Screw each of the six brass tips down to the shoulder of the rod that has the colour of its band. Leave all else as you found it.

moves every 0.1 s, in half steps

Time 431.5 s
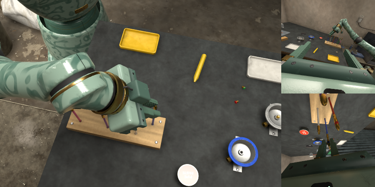C567 R510625292556581517472500596014e422611315 L539596400481509402402494519110e543622520

L500498502
hold
R498498500500500500500
hold
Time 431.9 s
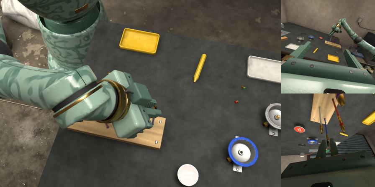C567 R510625293555581522462501593014e424611316 L539596400480509402402494519110e543622520

hold
R500496500500546500495
R500494498500592500500
R498496500500614500497
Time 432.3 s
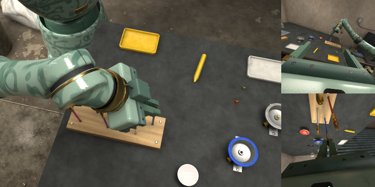C567 R510625293558581504493501600009e418612313 L539596400480509402402494519110e543622520

R500498500502620498500
R498498500502622498500
R498500500504622498500
R498500500504622498497
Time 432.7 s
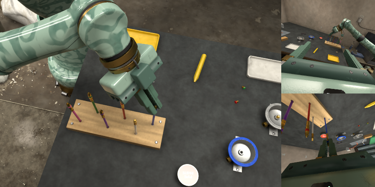C567 R510625292540581458572501569007e419602315 L539596400480509402402494519110e544622520

R498500500502622498500
R498500500500612498500
R498500500500600498500
R498500502500584496500
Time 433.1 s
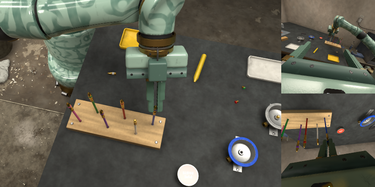C567 R510625292496581442600501495007e440592329 L539596400480509402402494519110e544622520

R498500502500552496500
R498500502500520498500
hold
hold
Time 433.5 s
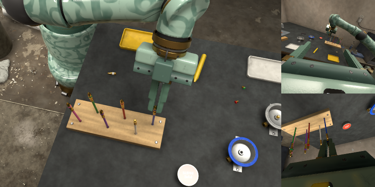C567 R510625292483581444596500471007e449592337 L539596400480509402402494519110e543622519

R498500500502462500507
R500500500502424500500
R498500500500402500500
R502500502500390500500
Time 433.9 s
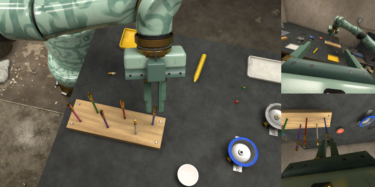C567 R510625292508581442599500514014e434593325 L539596400480509402402494519110e543622520

R502498504500380500500
R500498502500374500500
R500498500500374500500
R500498500500376500500
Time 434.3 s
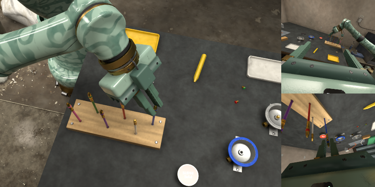C567 R510625292549582469552500585014e416607313 L539596400480509402402494519110e543622520

R500496502500380500500
R500498502500384500500
R500498504500396498500
R500500504500434498500
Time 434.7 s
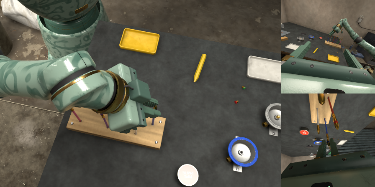C567 R510625293556581516473499596014e422611315 L539596400480509402402494519110e543622520

R500498502498474498500
hold
R498498500
R498500500500510500495
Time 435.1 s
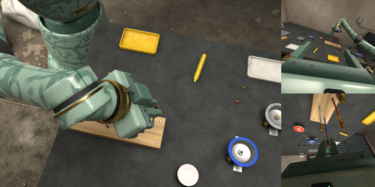C567 R510624293554581522462500592014e425610316 L539596400480509402402494519110e543622520

R498500498500546500500
R498500498500584500497
R498500500500606500500
R498500500502616498500
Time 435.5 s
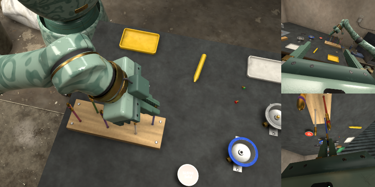C567 R510625293558581492512501599007e415611313 L539596400480509402402494519110e543622520

R498500500502622498500
R498502500504624498500
R498502500504622498500
R496502502502624498500
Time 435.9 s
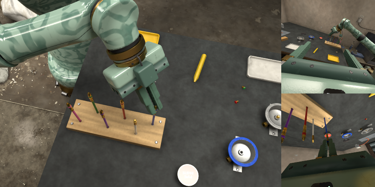C567 R510625292536581454579500562007e423599317 L539596400480509402402494519110e544622520

R496502502502612500500
R496502500502600500500
R498502502500586498500
R498502502500558498500
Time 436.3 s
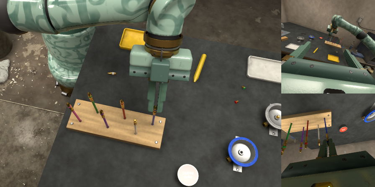C567 R510625292489581442598501482007e445591333 L539596400480509402402494519110e544622520

hold
hold
R496502502
R496502502500500500500
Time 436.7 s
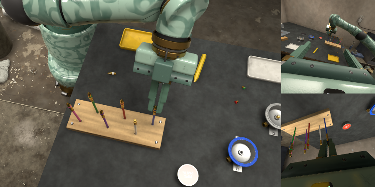C567 R510625292484581444596500472007e448592336 L539596400480509402402494519110e543622520

hold
hold
R498502500502462500507
R498502500502424502500
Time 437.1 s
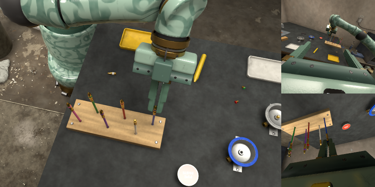C567 R510625292488581442598500480007e445591333 L539596400480509402402494519110e543622519

R498502500502400502500
R502500502500388500500
R502498504500378500500
R498496500500374500500
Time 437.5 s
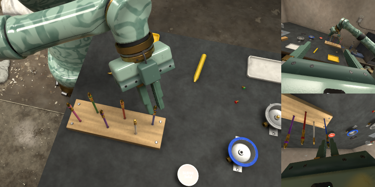C567 R510625293532581451583500555014e422600317 L539596400480509402402494519110e543622520

R500496500498376500500
R500498500498376500500
R500498500500378500500
R500498500500384500500
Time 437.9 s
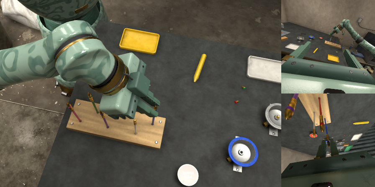C567 R510625292557582488520500598014e415611313 L539596400480509402402494519110e543622520

R500500504500398498500
R500500506498440498500
R500500504498480498500
hold
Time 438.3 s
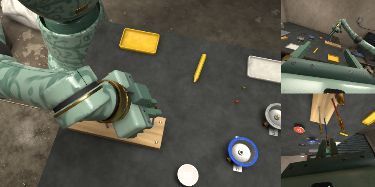C567 R510625293555581522463500593014e424611316 L539596400480509402402494519110e543622519

hold
R500498496500546502495
R500496496500592502500
R498496500500614500496
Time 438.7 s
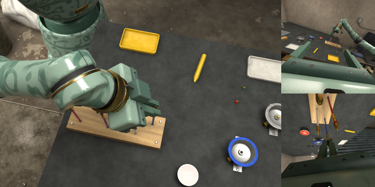C567 R510625293557582504493500600009e418612313 L539596400480509402402494519110e543622520

R498496498500620498497
R498498498502622498500
R498498500502622498500
R498500500502622498500
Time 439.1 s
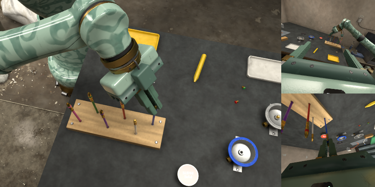C567 R510625292539582457573501568007e419601315 L539596400480509402402494519110e544622520

R498500500502622496500
R498500500502612496500
R498500500500598498500
R498500500500586498500
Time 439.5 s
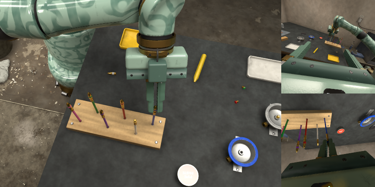C567 R510625292496581442600501494007e440591330 L539596400480509402402494519110e544622520

R498500500500552498500
hold
hold
R498498500
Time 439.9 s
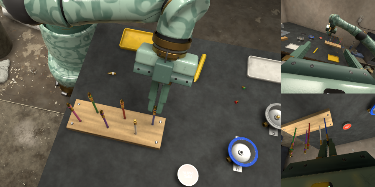C567 R510625292483581444596501471007e449592337 L539596400480509402402494519110e543622519

R498500500500492500507
R498500500500460500500
R500500500500426500500
R500500500500402500500
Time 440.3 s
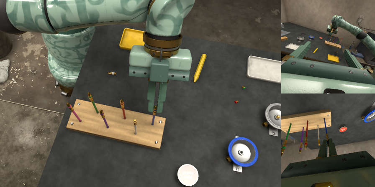C567 R510625292499581441600500498007e439591329 L539596400480509402402494519110e543622520

R500500500502390500500
R500500502502380502500
R500498502500374502500
R500496502498374500500
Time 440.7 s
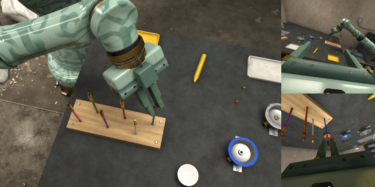C567 R510625292542582460569500573014e419603315 L539596400480509402402494519110e543622520

R500498500498376500500
R498498500500380500500
R500498502500386498500
R500498504500398498500
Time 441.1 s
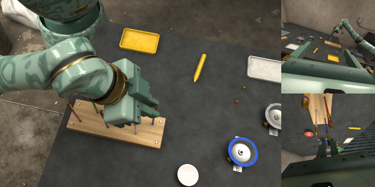C567 R510625292557582507489500599014e418611314 L539596400480509402402494519110e543622520

R500500504500438498500
hold
R498498500498498500500
R498498500
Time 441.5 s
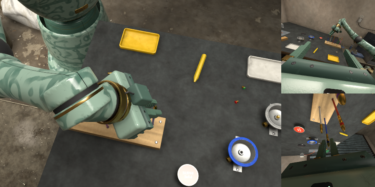C567 R510625293554581522462500593014e425610316 L539596400480509402402494519110e543622520

hold
R500500500500510500495
R500500500500548500500
R500498500500586500497
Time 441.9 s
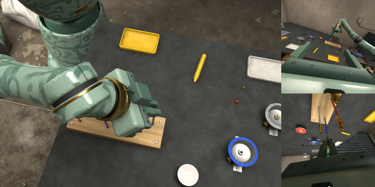C567 R510625293556581514475500597009e421611314 L539596400480509402402494519110e543622520

R498500500500610498500
R498500500502620498500
R498500500502622498500
R498500502502622498497
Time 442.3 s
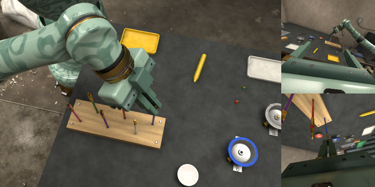C567 R510625292549581467555501584007e416605313 L539596400480509402402494519110e544622520

R498502502502624498500e578424544
R498502502502622498500
R498502502502614498500
R498502502502600498500
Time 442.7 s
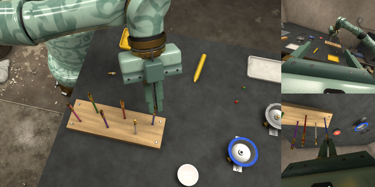C567 R510625292506581442599501512007e434592325 L539596400480509402402494519110e544622519

R498502502500586498500
R498502504500552498500
hold
hold
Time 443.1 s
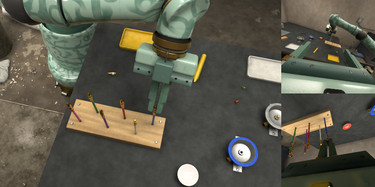C567 R510625292483581444596501472007e448591337 L539596400480509402402494519110e544622519

hold
R500502502500462500507
R500502502500426500500
R496498500500404500500
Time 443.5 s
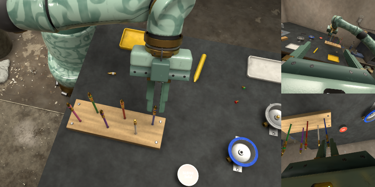C567 R510625292498581441600500497014e439591329 L539596400480509402402494519110e543622520

R500498502502390500500
R502498502500380500500
R500498500500376500500
R500498500498376500500
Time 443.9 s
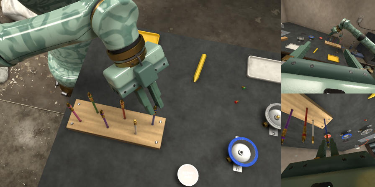C567 R510625293536581454578500562014e418602315 L539596400480509402402494519110e543622520

R500498500498374500500
R500498500500378500500
R500498500500384500500
R500498502500398498500
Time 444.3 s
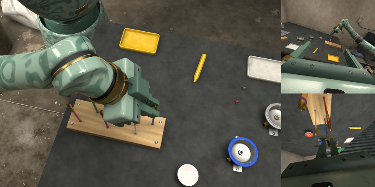C567 R510625293557582506491500600014e417611313 L539596400480509402402494519110e544622519

R500500504500434498500
R500498504498474498500
hold
hold
